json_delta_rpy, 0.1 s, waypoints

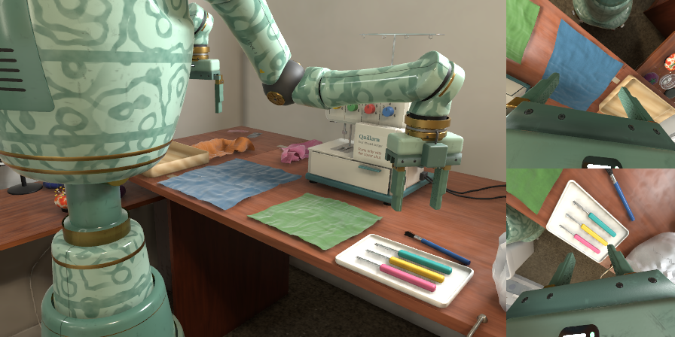R 144 -580 140, 0 0 -100, 47 -88 0, 60. L 375 -28 237, 0 0 -100, 2 100 0, 110. Base. Camera -581 -559 416, 89 35 -31, 37 -93 0

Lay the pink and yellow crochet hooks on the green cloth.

{"right": {"position": {"x": -3.5, "y": -1.5, "z": -13.3}, "rotation": {"roll": -0.4, "pitch": 0.2, "yaw": 7.5}}, "left": {"position": {"x": -0.1, "y": -0.1, "z": -0.3}}}
